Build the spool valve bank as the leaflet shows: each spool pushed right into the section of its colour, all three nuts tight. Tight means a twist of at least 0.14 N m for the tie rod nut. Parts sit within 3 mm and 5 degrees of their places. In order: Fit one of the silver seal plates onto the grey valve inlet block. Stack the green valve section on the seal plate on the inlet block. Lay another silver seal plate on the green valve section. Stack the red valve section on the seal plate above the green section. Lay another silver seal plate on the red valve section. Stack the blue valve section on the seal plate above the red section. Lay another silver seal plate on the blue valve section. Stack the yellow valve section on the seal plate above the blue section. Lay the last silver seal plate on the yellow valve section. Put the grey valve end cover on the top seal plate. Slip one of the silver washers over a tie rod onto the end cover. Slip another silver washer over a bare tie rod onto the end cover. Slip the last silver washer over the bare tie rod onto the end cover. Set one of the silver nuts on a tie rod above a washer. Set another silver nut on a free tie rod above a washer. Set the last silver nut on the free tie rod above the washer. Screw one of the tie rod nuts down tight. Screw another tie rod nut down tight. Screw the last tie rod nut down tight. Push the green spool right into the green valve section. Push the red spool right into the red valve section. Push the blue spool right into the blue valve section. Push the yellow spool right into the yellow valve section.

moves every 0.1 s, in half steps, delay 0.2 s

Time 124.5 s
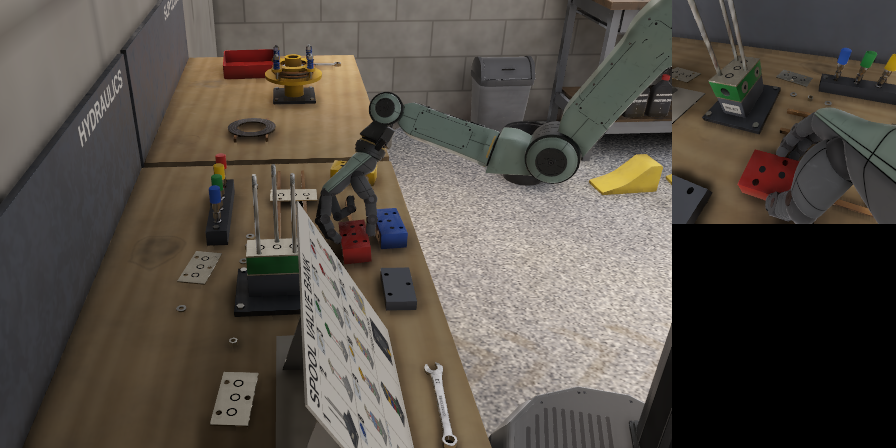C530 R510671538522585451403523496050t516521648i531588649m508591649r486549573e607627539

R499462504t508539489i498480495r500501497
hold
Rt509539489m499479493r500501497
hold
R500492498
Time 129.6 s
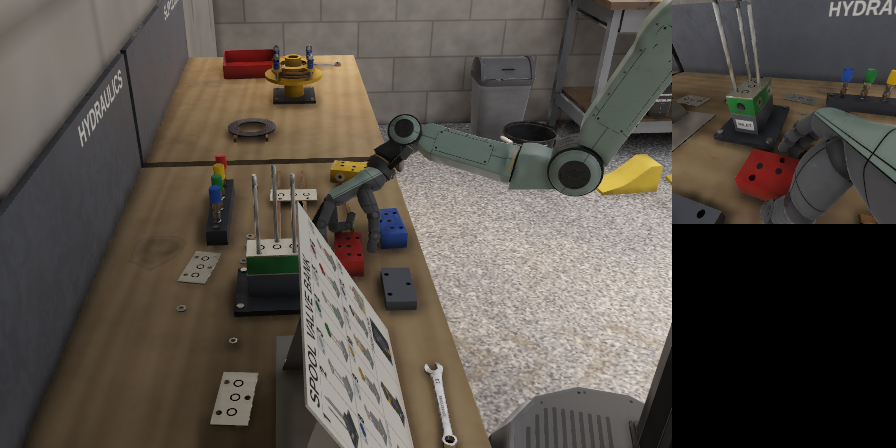C530 R507674529501582442400500498072t519510649i531601650m508602650r486548579e617631534

Rt500503500i500496500m500497500
Rt500505500i500495500m500495500
Ri500495500
Rt500504500i500495500m500495500
Rt500504500i500495500m500495500
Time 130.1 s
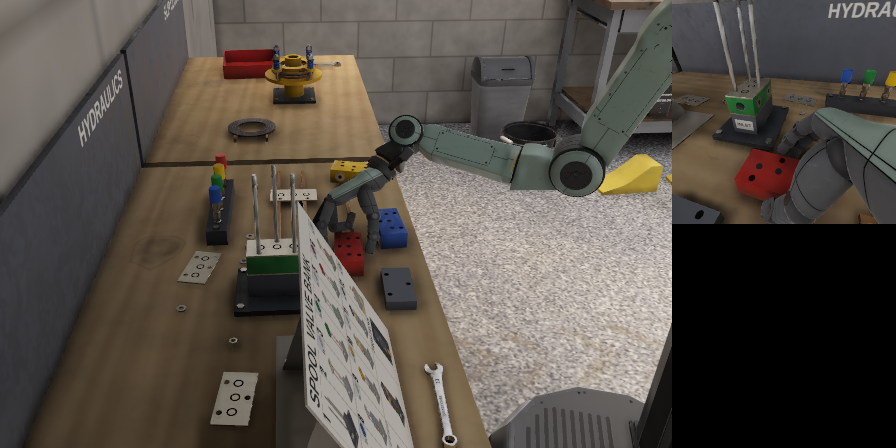C530 R507674529500582443400499499065t519514649i531597650m508598650r486548579e617632534

Rt500504500i500495500m500495500
Rt500504500i500495500m500495500
Rt500504500i500495500m500495500
Rt500499500i500501500m500499500
Rt501514498i499493499m500494498r500500499
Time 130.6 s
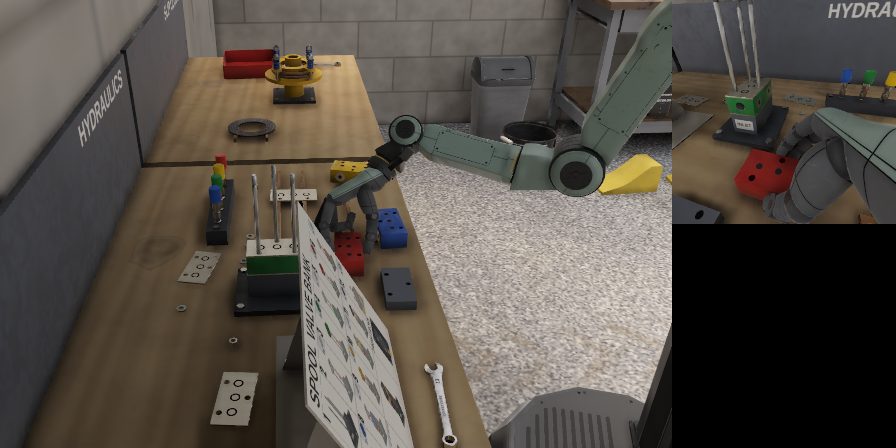C530 R507674529500582443400499499053t519518649i531591650m508591650r486548579e617632534

Rt502530494i499486497m500487496r500500497
Rt504541489i498480496m500481494r500500496
R503500495
R503490495t504542487i498479495m499481494r500500496
R503474496
R500454498t504541488r500500497
R498440502t506541488r500501497
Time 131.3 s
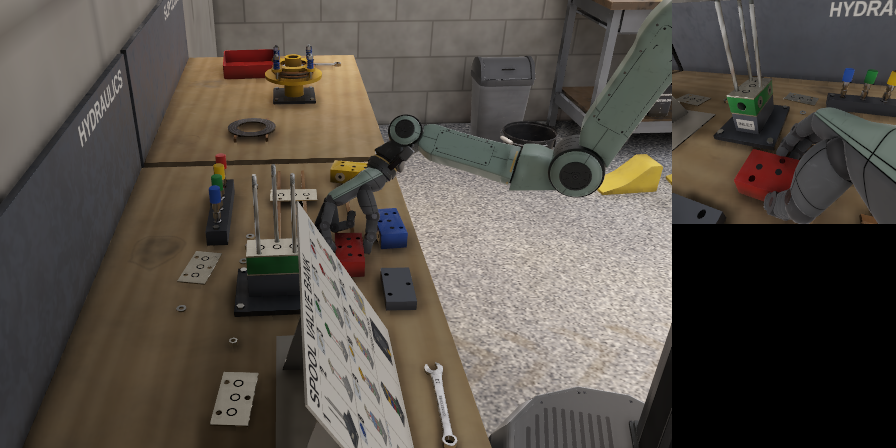C530 R508674528502582443400501498049t518521649i531589650m508590650r486549575e617632534

R499438506
R501454506r500501497
R500474502
Rt507541488r500501497
hold
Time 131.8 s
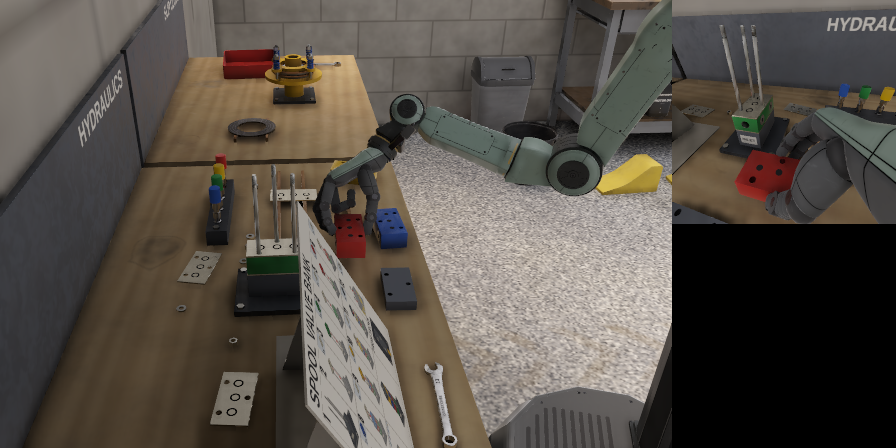C530 R507663529501582443400500498049t517521649i531589650m508590650r486550571e616631535

R502492502
hold
hold
R502492502
hold
Rt508541487r500501499
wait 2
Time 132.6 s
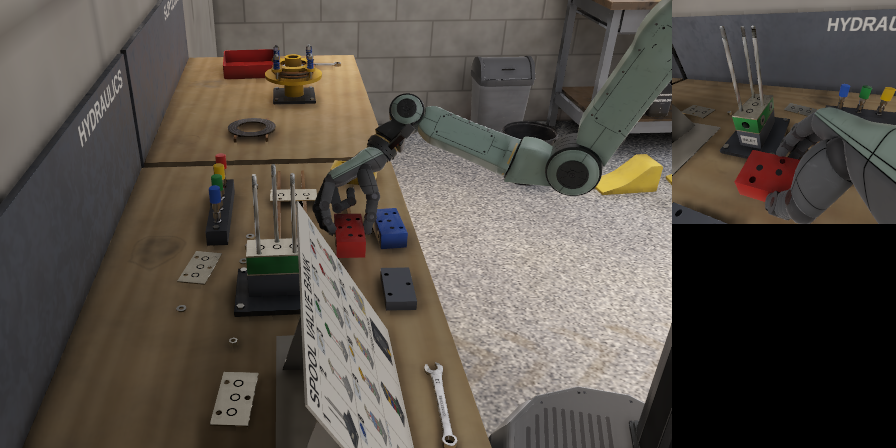C530 R507662528502582442400501498049t517521649i531589650m508590650r486551568e616631535

R502474502500512500500
R502454502500526502500
R500424498500536502500
R495400495500542500500
R487384491500544502500
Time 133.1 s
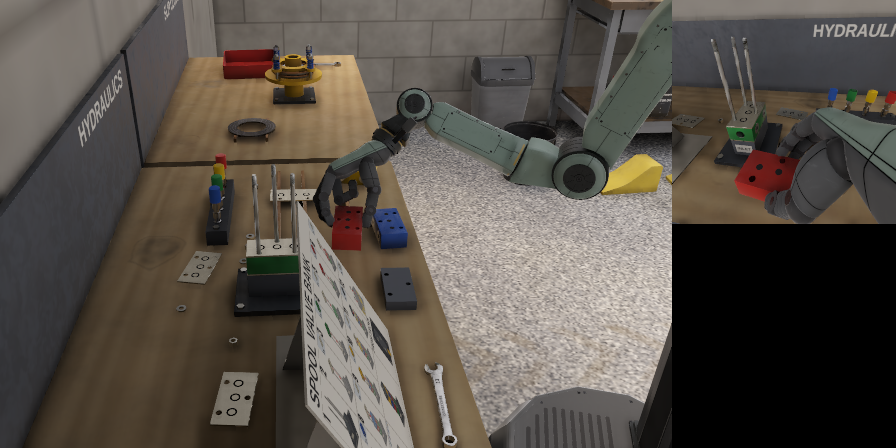C530 R507657529494582443401500511049t518521649i531589650m508590650r486552567e619632533

R482382486500546502500
R478384479498550500500
R471384472498552502500
R466394465500552502500
R463402462500552500500
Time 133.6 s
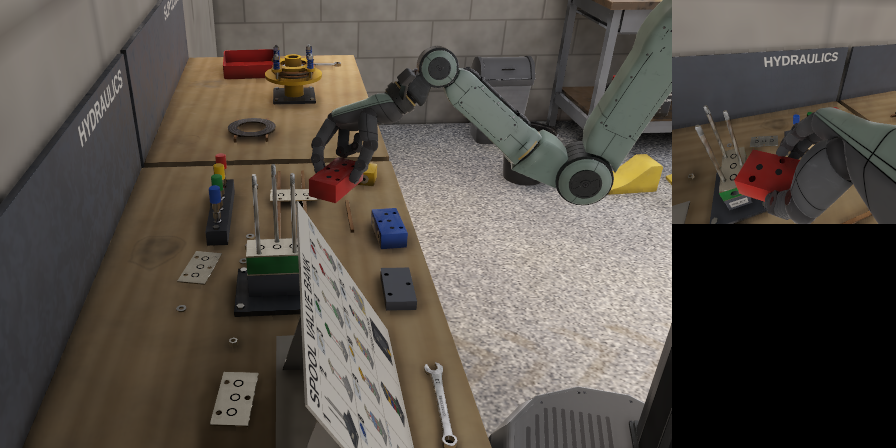C530 R501627525469582451416500554049t518521648i531589650m508590650r486552567e618632528

R456416454500554500500
R452428447500554500500
R447444440498556500500t508541488
R445460438498556500500
R451478441498552500500
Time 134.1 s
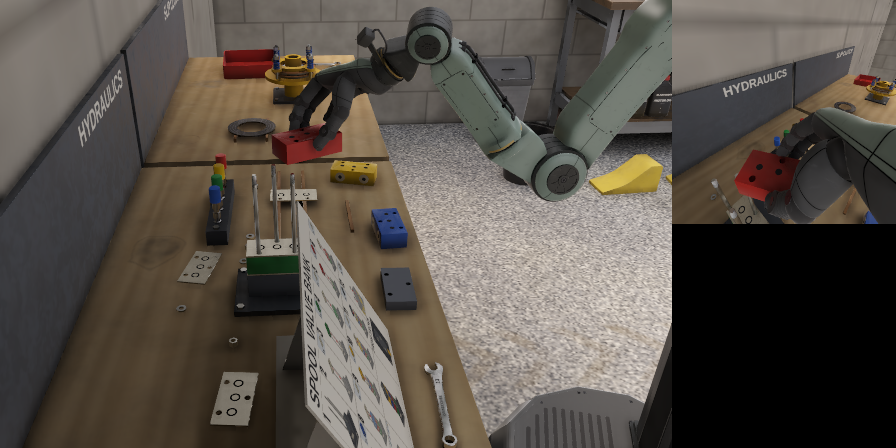C530 R488606513449581473453501589049t519521648i531589650m508590650r486552567e598624515

R461492451498544500500
R476502467500532500500
R491510484500520502500
R501508496500510502500
hold
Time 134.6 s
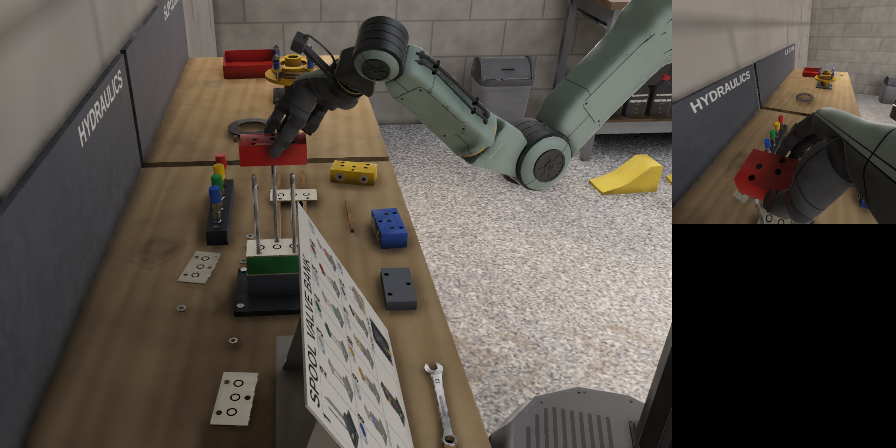C530 R476606501443582494493502600049t520521649i531589650m508589650r486552567e582609498

hold
hold
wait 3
R504490499
hold
Rt505541488
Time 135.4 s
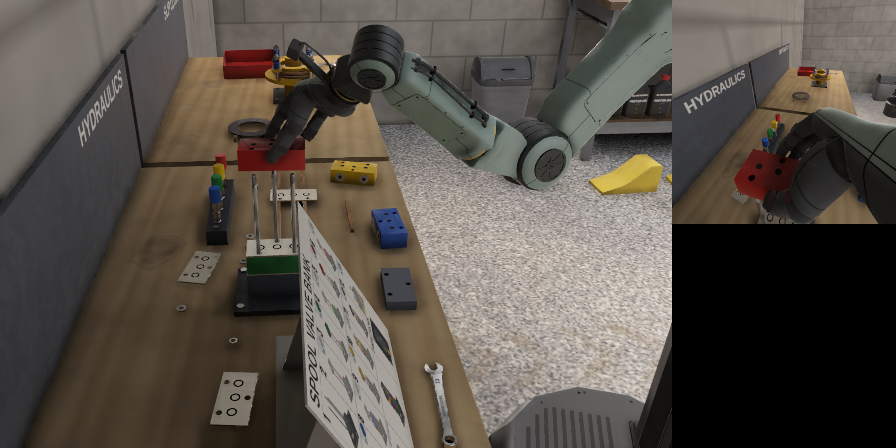C530 R476607501442582496495502600049t520521649i531589650m508589650r486552567e582609497

R506490501
hold
hold
R506496501504496503500
R506500501505492503500
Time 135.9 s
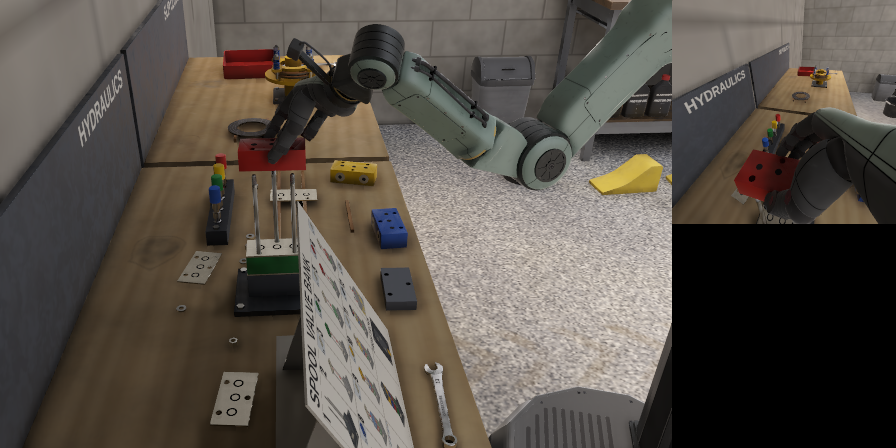C530 R476607500442582496495502600049t519521649i531589650m508589650r486552567e582609497

R506500499
R504498501
R504498501
R504498501500500502500
R504498501
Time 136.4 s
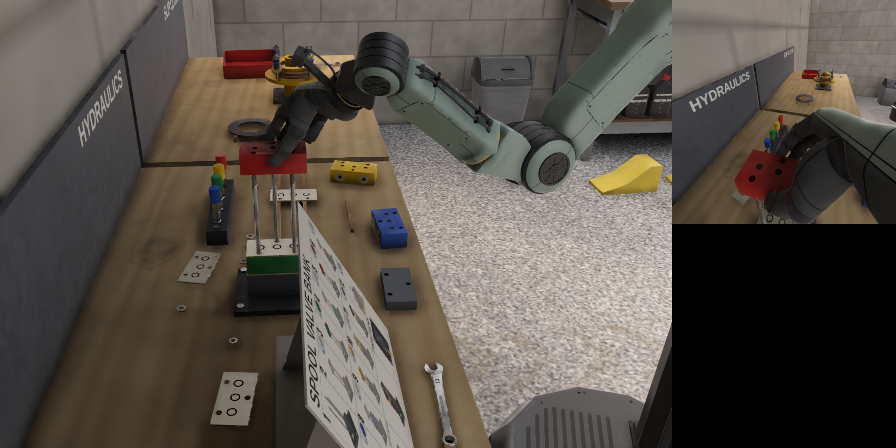C530 R476609500442581496492499600049t519521649i531589650m508589650r486552567e584611498

R506498501
R506500501
R504500499
R504502499
R506502501
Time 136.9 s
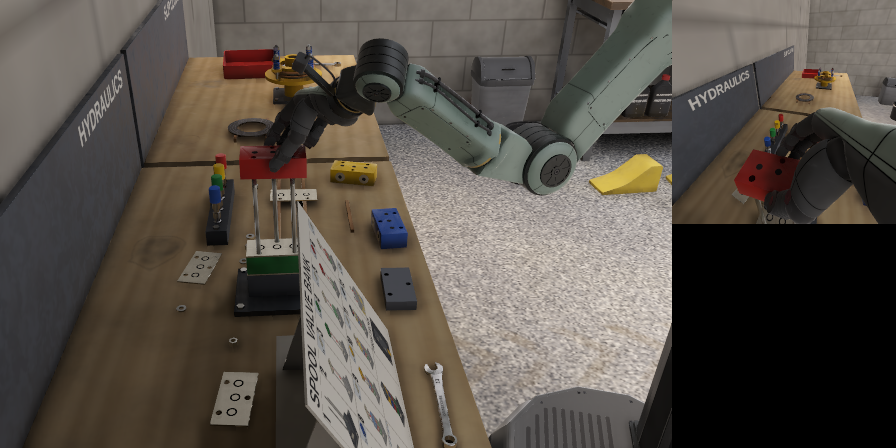C530 R476611501441581496492499600049t519521649i531589650m508589650r486552567e585612498

R506500501
R504498501
R504496501
R506496501
R506496501
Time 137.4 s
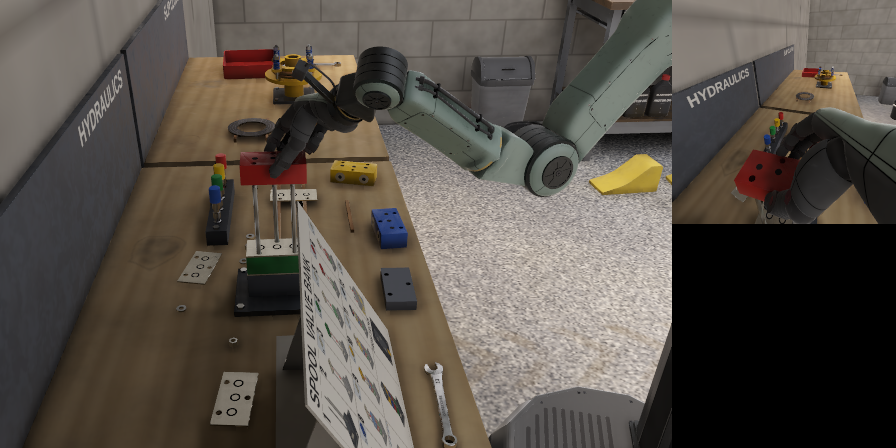C530 R476614501441581496492499600049t519521649i531589650m508589650r486552567e586613498

R504496501
hold
hold
hold
R505490497
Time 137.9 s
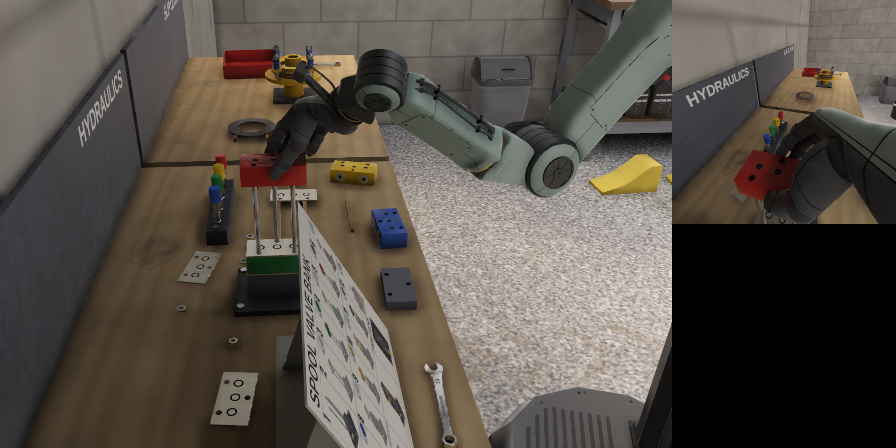C530 R476614501441581495492500600049t520521649i531589650m508589650r486552567e587613499

R505484497502500502500
hold
R504486499
R504492499
R504498499
R504500499
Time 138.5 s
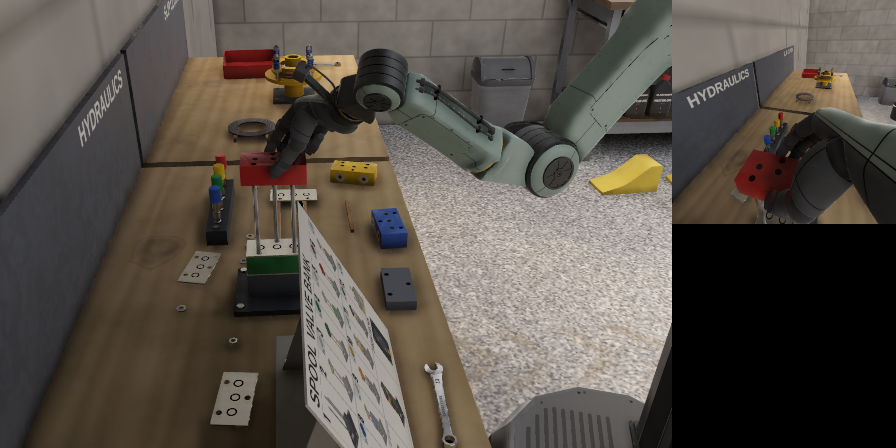C530 R476613500441581496492499600049t519521649i531589650m508589650r486552567e586613498

R504498499
R502498498
R502498498
R502498498
hold
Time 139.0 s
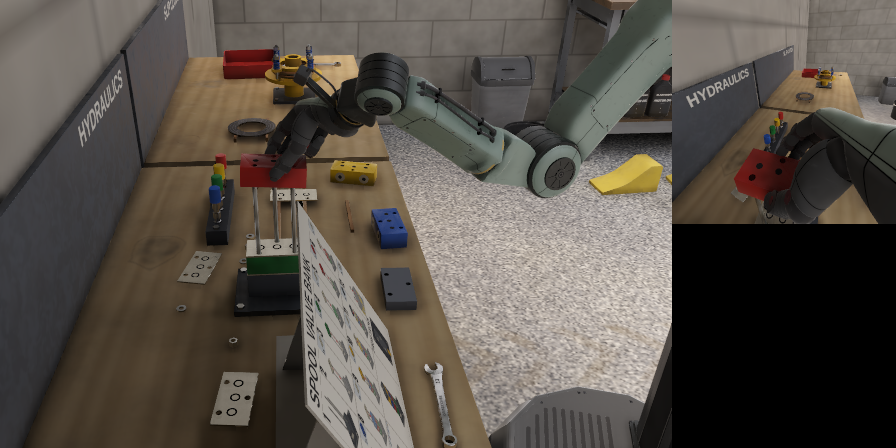C530 R476615500440580496492499600049t520521649i531589650m508589650r486552567e587613498

hold
R500488500499498494500
R498482500500498488500
R500478498
R504486499
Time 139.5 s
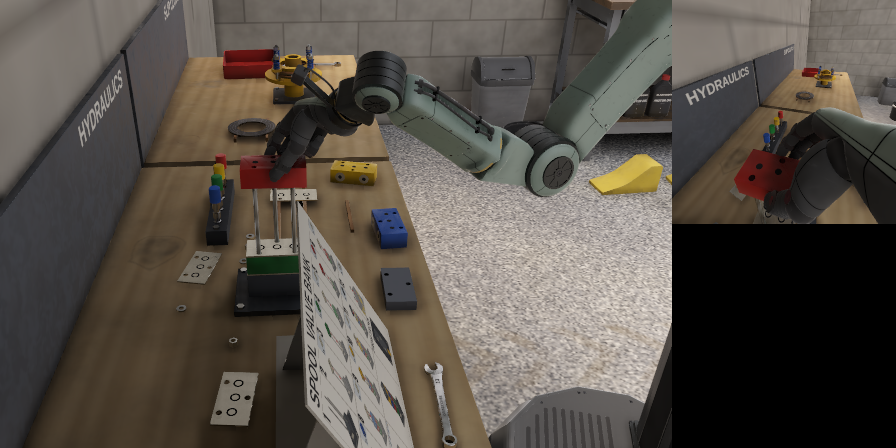C530 R476615500443582496491499600049t519521649i531589650m508589650r486552567e586613498

R504492499
R504496499
R504500499
R504498499
R504498499
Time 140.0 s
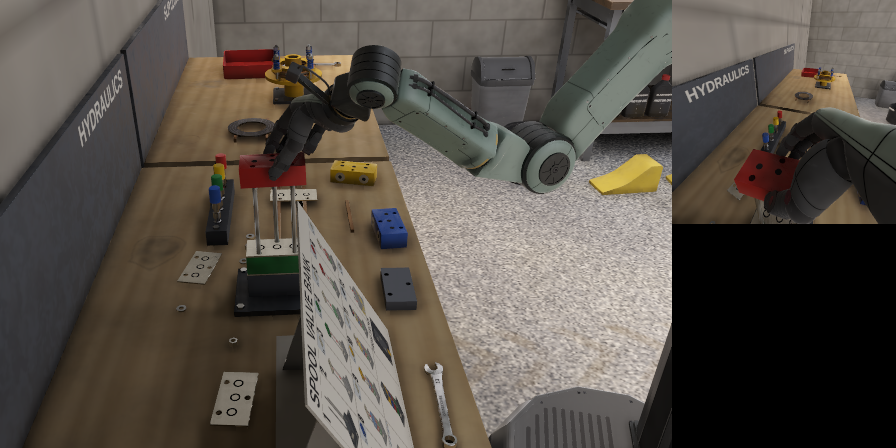C530 R476614500445583496491499600049t519521649i530589650m508589650r486552567e584611498

R504496499
hold
hold
hold
R504498499
R504508499
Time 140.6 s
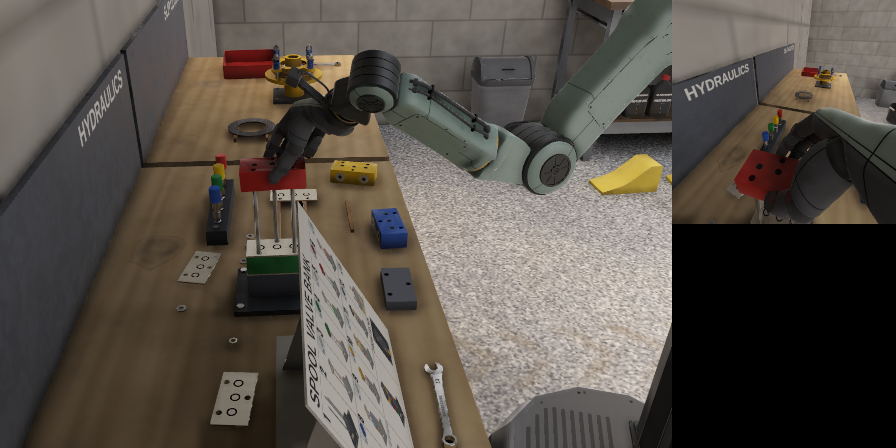C530 R476616500445583496491499600049t519521649i530589650m508589650r486552567e585612498

R504518499
R504528499
R504542499
R504552499
R502558498
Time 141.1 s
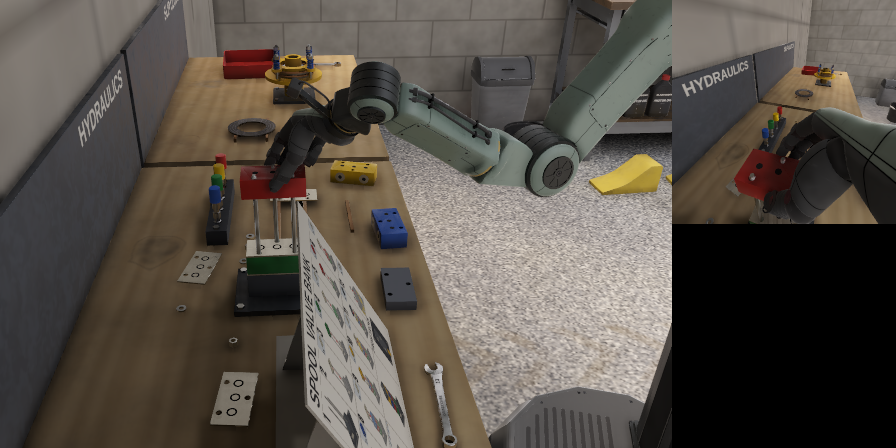C530 R476620500445583496492499600049t520521649i530589650m508589650r486552567e587613499

R504562499
R504560499
R502554498
R502540498
R504528499
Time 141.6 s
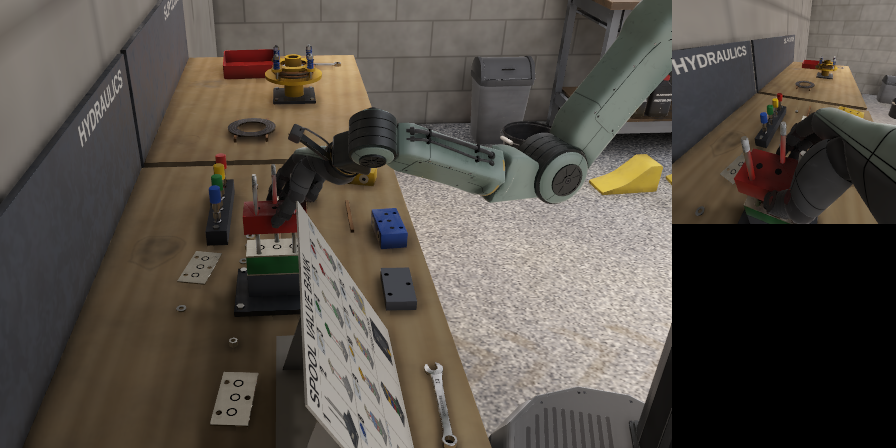C530 R476639500445583496492499600049t520521649i530589650m508589650r486552567e592617500

R504518499
R502508498
R502498498t504541488
hold
hold
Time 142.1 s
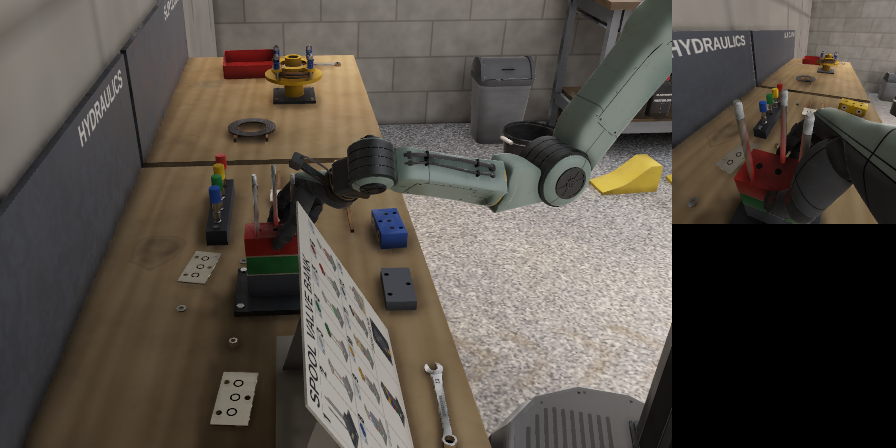C530 R476648500445583496491499600049t520521649i530589650m508589650r486552567e594619501

R502498498t502521496i499489498m500490497
Rt501500500i500500501m500499500
Rt500499500i500501500m500501500
hold
Rt500499500i500500499m500500499
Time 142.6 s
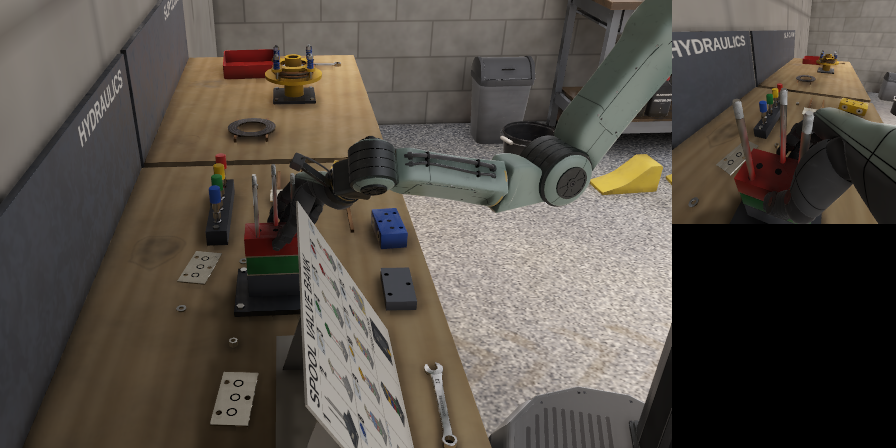C530 R476648500444583496491499600053t520519649i530591650m508591650r486552567e594619501

Rm500500499
Rt500495500i500504500m500504500r500500501
Rt500493500i500508500m500508500r500498505
Ri500510500m500510500r500499506
Ri500505500m500505500r500499506
Rt500499500i500501500m501500500r500499506
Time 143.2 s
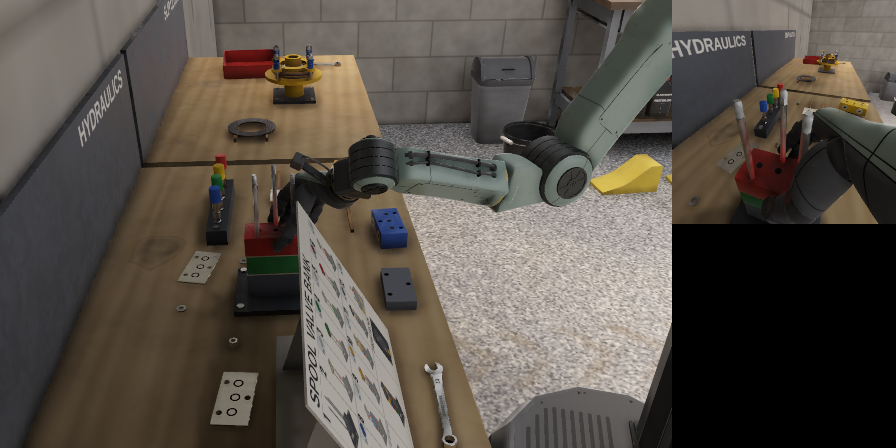C530 R476648500445583496491499600066t520514649i531598650m508598650r486551570e594619501

Ri500498500m500498500r500499505
R506492501t500501500r500498504
R514480501
R523466499500500498500r500499502
R534454495r500500501
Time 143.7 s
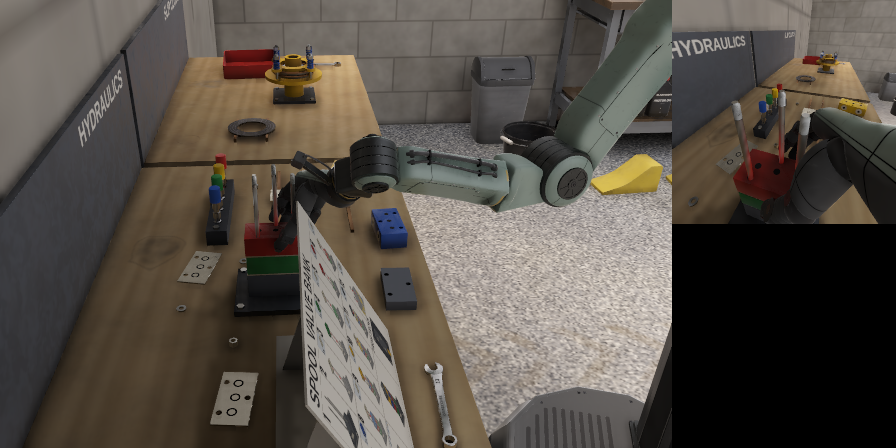C530 R477647500445583496491499600069t520512649i531600650m508600650r486549579e594619501

R537456491500500498500
R533466488501502496500
R522478490
R507492495500500498500
R500500500
